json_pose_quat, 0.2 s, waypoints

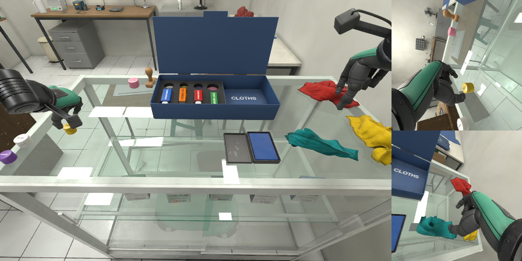R 454 -352 163, -1 1 -100, 90 -43 -1, 33, tips 15 14 125, 15 80 125, 7 43 74, -10 40 66, -21 39 59. L 497 387 54, 14 48 -87, -96 26 -1, 30, tips 15 -16 125, 15 -78 125, 6 -43 74, -10 -40 66, -21 -39 60. Base. Head 0 44. Camera 94 0 413, 70 0 -71, 0 -100 0
{"right": {"position": [0.454, -0.352, 0.163], "rotation": [0.005, -0.846, -0.534, 0.001], "gripper": 0.033, "thumb": [0.015, 0.014, 0.125], "index": [0.015, 0.080, 0.125], "middle": [0.007, 0.043, 0.074], "ring": [-0.010, 0.040, 0.066], "little": [-0.021, 0.039, 0.059]}, "left": {"position": [0.497, 0.387, 0.054], "rotation": [0.207, -0.587, 0.767, 0.154], "gripper": 0.030, "thumb": [0.015, -0.016, 0.125], "index": [0.015, -0.078, 0.125], "middle": [0.006, -0.043, 0.074], "ring": [-0.010, -0.040, 0.066], "little": [-0.021, -0.039, 0.060]}, "base": [0.000, 0.000, 0.000], "head": [-0.002, 0.768]}

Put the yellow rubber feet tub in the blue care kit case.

{"right": {"middle": [0.007, 0.043, 0.075], "little": [-0.020, 0.039, 0.059]}, "left": {"position": [0.493, 0.397, 0.048], "rotation": [0.208, -0.587, 0.767, 0.154], "gripper": 0.031, "thumb": [0.015, -0.015, 0.125], "index": [0.015, -0.079, 0.125], "middle": [0.006, -0.043, 0.075]}}
